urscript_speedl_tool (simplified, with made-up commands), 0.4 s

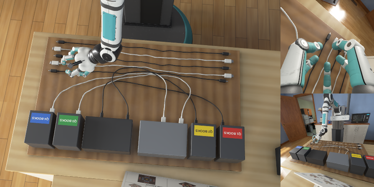R -288 1320 562, -72 69 5, 27 22 94, 46, tips 0 -31 146, 30 -9 147, 18 25 147, -18 25 146, -29 -10 146. Base. Camera 1412, 0 95 31, 100 0 0

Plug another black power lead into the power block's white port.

speedl(in_tool([-0.017, 0.005, 0.009, -0.02, 0.00, 0.01]), a=5)
rq_move(181)
set_thumb([0.000, 0.000, 0.000])
set_index([0.000, 0.000, 0.000])
set_middle([0.000, 0.000, 0.000])
set_ring([0.000, 0.000, 0.000])
set_little([0.000, 0.000, 0.000])
set_base([0.000, 0.000, 0.000])
